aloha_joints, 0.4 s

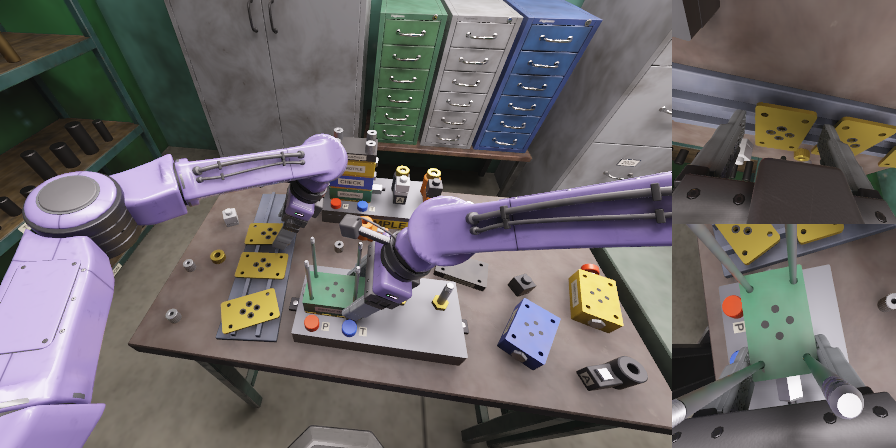R joints 154 21 39 129 -10 -32 143, 365 -7 77, 3 47 -88, 100 -6 1, 62. L joints 100 23 78 84 -39 -139 26, 531 157 44, -3 47 -88, -100 -7 0, 78. Torso joints 642. Base. Camera 129 6 516, 67 5 -74, 8 -100 0
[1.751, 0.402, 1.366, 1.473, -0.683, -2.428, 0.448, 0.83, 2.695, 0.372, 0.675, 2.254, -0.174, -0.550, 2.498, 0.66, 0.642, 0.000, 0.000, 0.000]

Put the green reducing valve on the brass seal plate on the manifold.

[1.735, 0.403, 1.370, 1.475, -0.703, -2.419, 0.445, 0.83, 2.697, 0.372, 0.676, 2.255, -0.174, -0.549, 2.499, 0.54, 0.642, 0.000, 0.000, 0.000]
